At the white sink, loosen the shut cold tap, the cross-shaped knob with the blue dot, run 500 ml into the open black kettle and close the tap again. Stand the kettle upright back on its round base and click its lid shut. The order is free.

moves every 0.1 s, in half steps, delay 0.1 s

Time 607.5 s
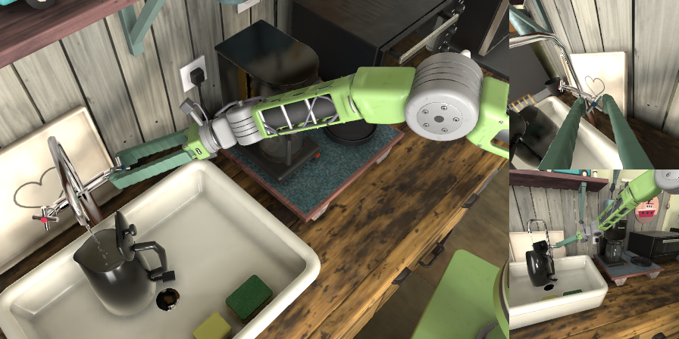C553 R418709410409541494490494599046e572629383

R498498496598462504500
R498498496598462504500
R498498496594462506500
R498498494584464505500
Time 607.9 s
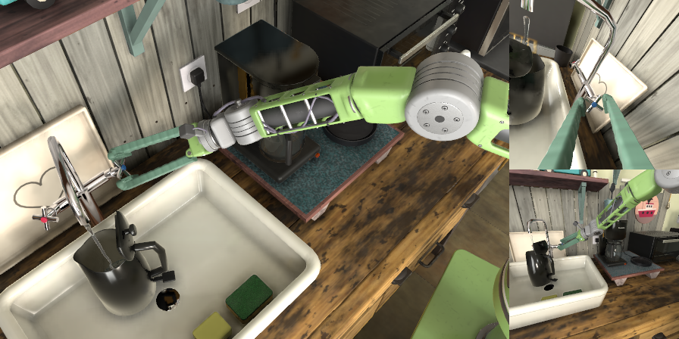C553 R417709410409542496465432564045e572629383

R500498494570470504500
R500500494552478503500
R500500494536484502500
R500500492520492499500
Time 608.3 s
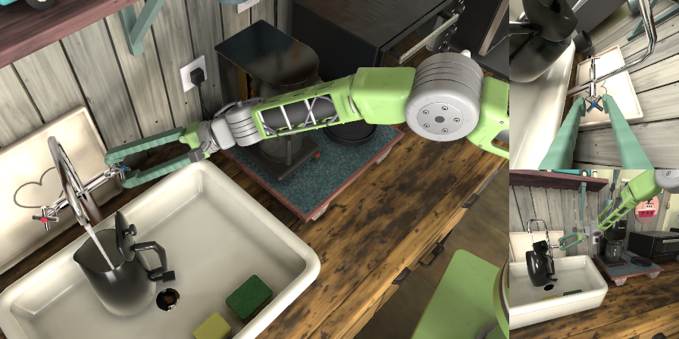C553 R417709410409541496459412525045e572629383

hold
R500500492
hold
hold
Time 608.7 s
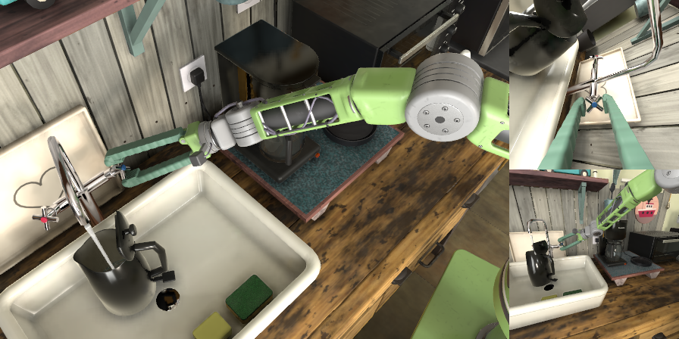C553 R417709410409541497459411521045e572629382

hold
hold
hold
hold
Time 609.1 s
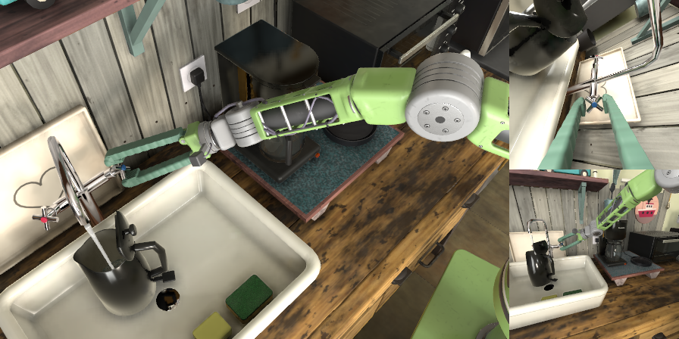C553 R417709410409541497459411521045e572629382

hold
hold
hold
hold
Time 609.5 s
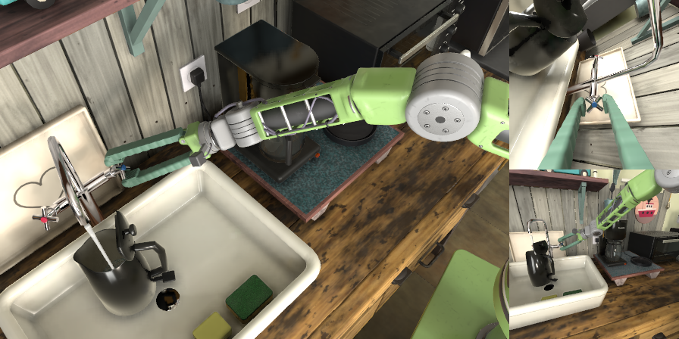C553 R417709410409541497459411521045e572629382

hold
hold
hold
hold
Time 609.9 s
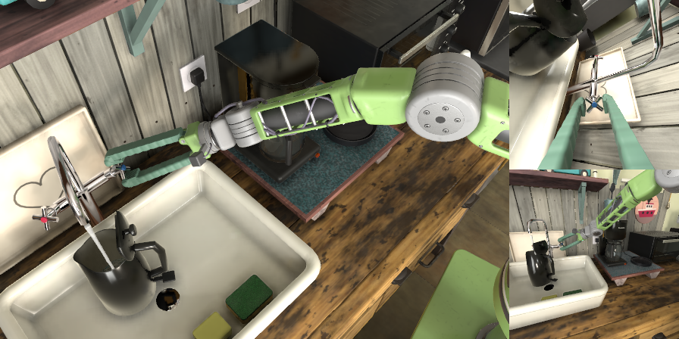C553 R417709410409541497459411521045e572629382

hold
hold
hold
hold
